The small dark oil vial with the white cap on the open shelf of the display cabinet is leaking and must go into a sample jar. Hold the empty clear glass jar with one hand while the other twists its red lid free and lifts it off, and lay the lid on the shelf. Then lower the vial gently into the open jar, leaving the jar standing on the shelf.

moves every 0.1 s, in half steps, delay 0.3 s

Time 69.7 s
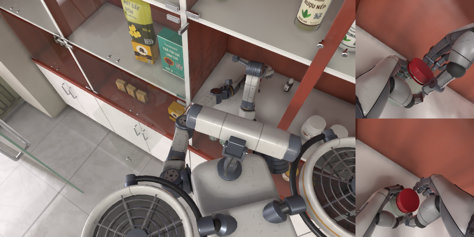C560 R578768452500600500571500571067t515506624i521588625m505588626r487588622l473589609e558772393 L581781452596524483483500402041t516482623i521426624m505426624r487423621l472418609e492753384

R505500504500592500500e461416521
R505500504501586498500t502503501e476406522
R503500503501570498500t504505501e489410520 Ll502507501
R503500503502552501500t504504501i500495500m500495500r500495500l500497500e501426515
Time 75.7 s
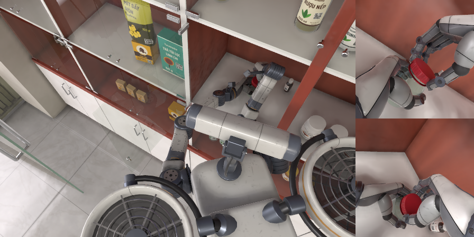C560 R578767451500600501496499600048t517508625i522570626m504572626r487563622l473587610e557770394 L584781449595525484483502402052t517488623i521421624m504422625r488419621l472413609e491754384

Lt500496500r500499500
hold
Li500499500
Rt502538492m500488496
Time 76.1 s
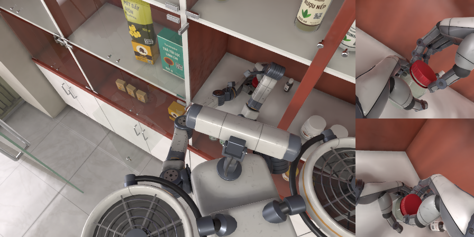C560 R578767451501600501496499600048t516507625i522570625m504571626r487563622l473587610e557770394 L584781449595525484483502402076t515501624i521411625m504410625r488409621l472407608e491754384

hold
hold
R499502497501500498500 L487502508498500499500
R497504497501500496500e506512494 L474502515496500499500
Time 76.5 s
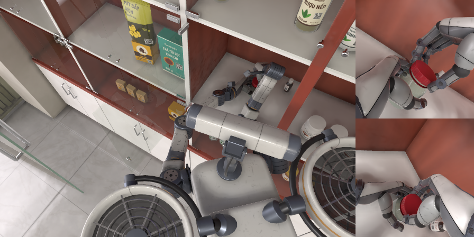C560 R578767451501600500496500600048t517507625i521570625m504571626r487563622l473587610e557770394 L584781449595525483482502402072t515497624i521410625m504410625r488409622l472407608e491754384

R493504496502500494500e511516491 L475500511
R495504496502502494500e511514493 L486500504t500497500i500505500m500505500r500505500l500505501
R497504497e506508496 L494500500t500497501
R499504497498500499500 Li500505500m500505500r500505500l500506501
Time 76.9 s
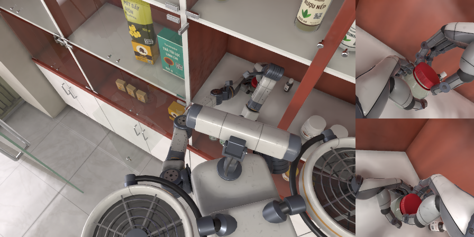C560 R578767451503600502496498600048t519508624i521571626m504571626r487562622l473587610e557771394 L581781450596524483482500402075t515499624i521410625m504410625r488409622l472407608e490754384

Li500505500m500505500r500505500l500506500
Lt500499500i500505500m500505500r500505500
Lt500499500i500505500m500505500r500505500l500504500
Lt500499500i500505500m500505500r500505500l500505500
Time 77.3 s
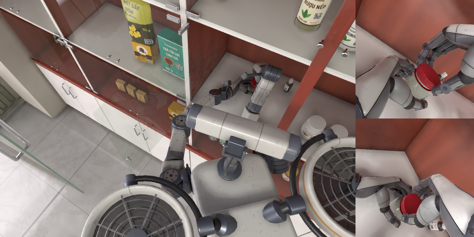C560 R577767450505600503497497600048t520508624i521571626m504571626r487562622l473587610e559773393 L580781450596524483482500402070t515500624i521415625m504416625r488414622l472414609e488754385

Li500505500m500505500r500505500l500505500
Li500505500m500505500r500505500l500505500
Li500505500m500505500r500505500l500505500
Li500505500m500499500r500499500l500505500
